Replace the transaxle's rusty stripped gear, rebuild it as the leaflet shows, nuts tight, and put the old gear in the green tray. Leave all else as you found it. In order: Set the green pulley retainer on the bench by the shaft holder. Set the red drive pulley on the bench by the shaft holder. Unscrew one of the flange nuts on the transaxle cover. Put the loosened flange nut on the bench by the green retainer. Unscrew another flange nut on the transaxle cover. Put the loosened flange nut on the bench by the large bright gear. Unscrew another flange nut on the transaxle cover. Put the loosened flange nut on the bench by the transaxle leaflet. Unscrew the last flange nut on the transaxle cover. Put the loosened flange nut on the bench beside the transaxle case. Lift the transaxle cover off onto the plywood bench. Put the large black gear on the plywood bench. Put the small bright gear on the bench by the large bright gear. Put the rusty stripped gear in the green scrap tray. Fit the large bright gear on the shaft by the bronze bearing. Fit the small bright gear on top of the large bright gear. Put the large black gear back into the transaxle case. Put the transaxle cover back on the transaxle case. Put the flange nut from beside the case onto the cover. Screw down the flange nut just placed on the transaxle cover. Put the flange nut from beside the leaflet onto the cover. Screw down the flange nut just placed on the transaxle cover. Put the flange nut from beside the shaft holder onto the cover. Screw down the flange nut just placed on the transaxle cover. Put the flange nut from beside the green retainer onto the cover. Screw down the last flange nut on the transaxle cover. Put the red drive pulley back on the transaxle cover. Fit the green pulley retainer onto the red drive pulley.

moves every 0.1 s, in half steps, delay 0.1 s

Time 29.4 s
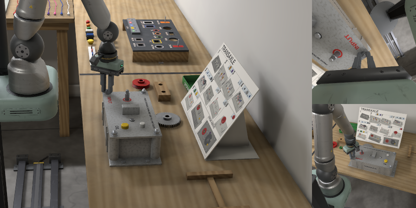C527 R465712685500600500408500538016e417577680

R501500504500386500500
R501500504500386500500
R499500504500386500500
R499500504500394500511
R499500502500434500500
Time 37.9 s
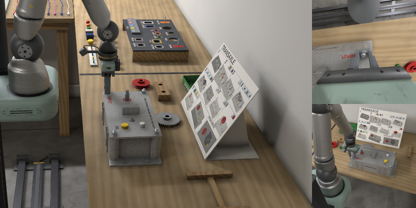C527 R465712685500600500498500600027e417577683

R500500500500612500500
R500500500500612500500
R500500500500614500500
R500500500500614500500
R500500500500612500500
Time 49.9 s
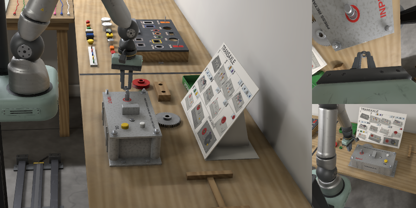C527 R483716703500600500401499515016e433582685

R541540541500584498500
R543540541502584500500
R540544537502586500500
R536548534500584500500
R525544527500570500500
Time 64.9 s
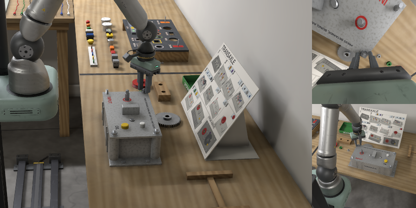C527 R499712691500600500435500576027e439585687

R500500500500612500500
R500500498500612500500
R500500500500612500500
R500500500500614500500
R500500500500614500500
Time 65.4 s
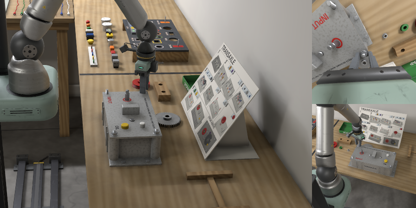C527 R499712691500600500527500596027e439586696

R500500500500612500500
R500500500500614500500
R500500500500614500500e498510540
R500500500500612500500
R500500500500612498500
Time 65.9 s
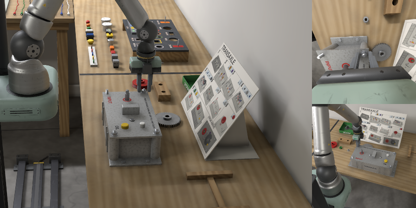C527 R499712691499600500600501510027e438588705

R500500500500614498500
R498502500500614500500
R500500500500604500500
R500500500500564500500
R500500500500522500500
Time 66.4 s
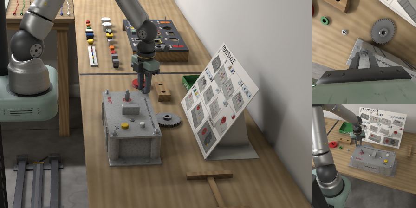C527 R499712691500600500561500421027e438592716

hold
hold
R500500500500498500473
hold
hold
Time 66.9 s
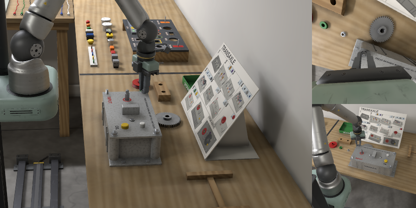C527 R499712691500600500558500418016e438592717

hold
R500500500500492500500
R500500500500452500500
R500500500500410500500
R500500500500390500500
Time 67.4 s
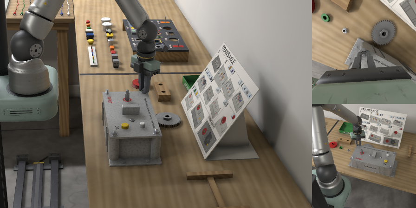C527 R499712691500600499576500435016e438592715

R500500500500386500500
R500500500500388500500
R500500500500388500500
R500500500500386500500
R500500500500386500500
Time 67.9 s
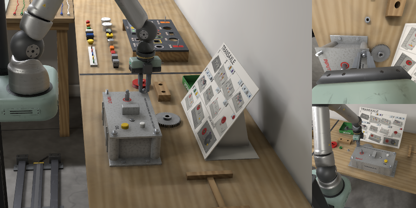C527 R499712690500600500593500538016e438588704

R500500500500386500500e502494475
R500500502500388500500
R500500502500386500500
R500500502500386500500
R500500502498386500500
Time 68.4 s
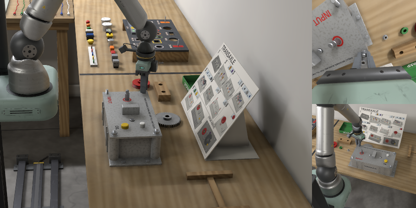C527 R499712690500600500520500598016e439586695

R500500502500388500500
R500500502500388500500
R500500502500386500500
R500500502500386500500
R500500502500386500500
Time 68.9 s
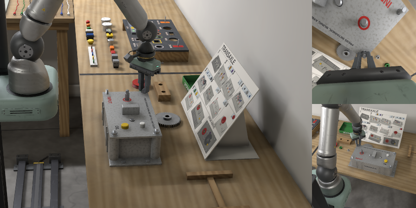C527 R499712690500600500422500563016e440585687

R500500502500388500500
R500500502500388500500
R500500502500386500500
R500500502500386500500
R500500502500388500500
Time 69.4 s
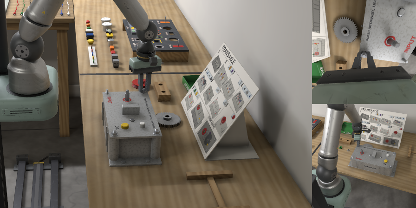C527 R499712690499600500408500460016e440586679

R500500502500394500511
R500500502502434500500
hold
R500500500500498500500
R500500500500508500500
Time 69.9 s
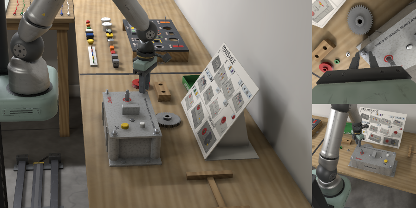C527 R499712691500600501458500409027e441586673

R500500500500550500500e497496521
R500500500500592500500
R500500500500610500500
R500500498500614500500
R500500500500614500500
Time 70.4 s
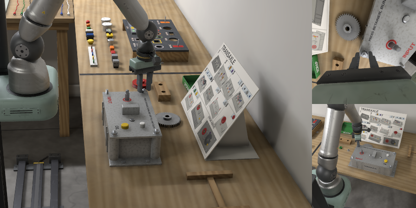C527 R499712691500600501410500457027e440586678

R500500500500614500500
R500500500500612500500
R500500500500612500500
R500500500500614500500
R500500500500614500500
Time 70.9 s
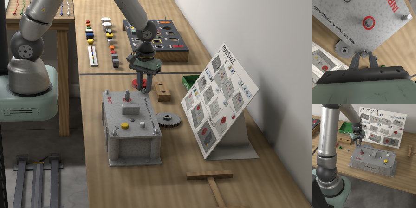C527 R499712691501600500420500560027e439585686

R500502500500612500500
R500502500502612500500
R500500500502614500500
R500498498500614502500
R500500500500612502500
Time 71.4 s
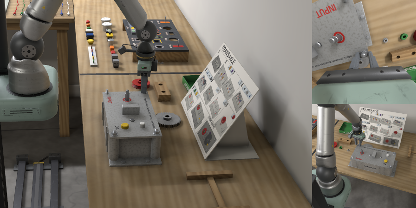C527 R499712691501600500517500599027e439586693

R500500500500612500500
R500500500500614500500e496508540
R500500500500614500500
R500500500500612500500
R500500498500612500500
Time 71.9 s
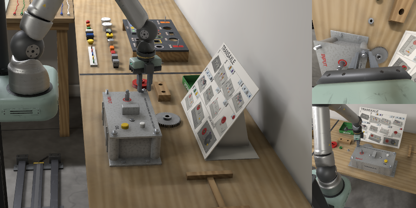C527 R499712691500600500595500531027e438588703

R500502500500614500500
R500500502500614500500
R498500500500612500500
R500500500500604500500
R500500500500564500500
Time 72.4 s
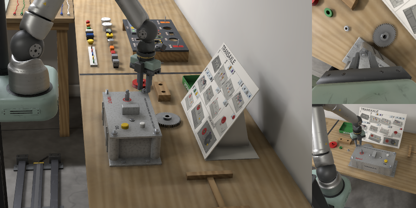C527 R499712691500600500572500430027e438591713

hold
R498500499500502500500
R500502500
R500502500498500500473
R500500500
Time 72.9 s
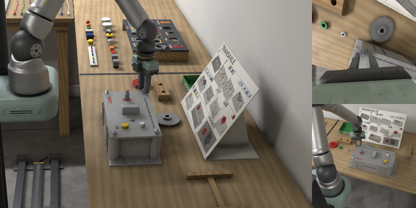C527 R499712691500600500557500418027e438592716

hold
hold
R500498500500492500500
R500498500500452500500
R500498500500408500500
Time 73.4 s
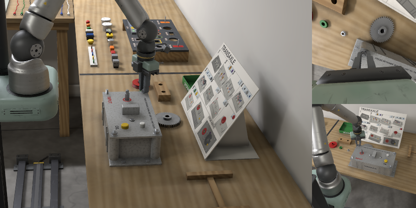C527 R499712691499600499559500419016e438592717

R500498500500390500500
R500498500500388500500
R500498502500386500500
R500498502500386500500
R500498502500388500500
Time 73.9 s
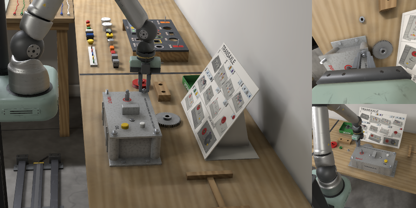C527 R499712690500600499599500517016e438588706

R500498502500386500500
R500498502500386500500
R500498502500386500500
R500498502500386500500
R500498502500388500500
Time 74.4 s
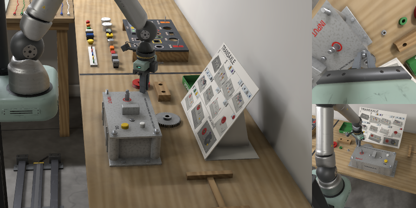C527 R499712690501600500530500595016e438586696

R500498502498388500500
R500498502498386500500e501498481
R500498502500386500500
R500498502500388500500
R500498502500388500500
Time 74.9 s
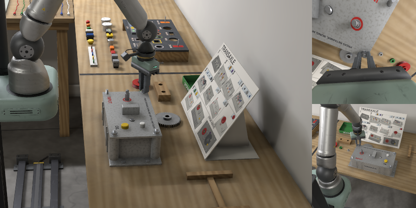C527 R499712690500600500430500571016e439585688

R500498502500386500500
R500498502500386500500
R500498502500386500500
R500498502500388500500
R500498502500388500500
